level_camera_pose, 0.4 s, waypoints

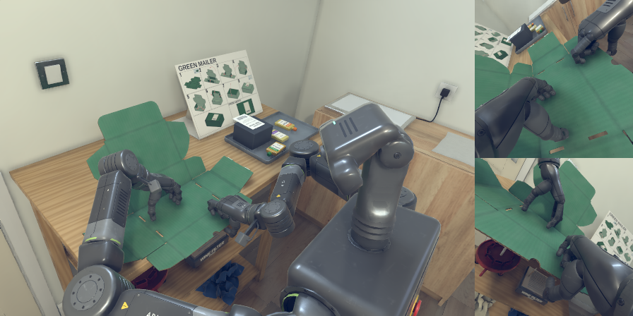R 9 682 654, -31 91 27, -69 -41 60, 30, tips 16 16 107, 16 78 107, 6 43 75, -10 40 66, -22 39 60. L -148 653 671, 9 100 -4, -60 2 -80, 76, tips 15 0 124, 21 -89 125, 4 -92 124, -12 -93 122, -28 -94 107. Base. Camera 1531, 5 56 82, 100 -9 0
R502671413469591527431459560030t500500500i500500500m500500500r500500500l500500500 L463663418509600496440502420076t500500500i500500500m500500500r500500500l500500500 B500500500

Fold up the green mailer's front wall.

R500667416470592526431460560028t500500499 L463666417510599495440502420073t500497500i500498500m500501501l500499500
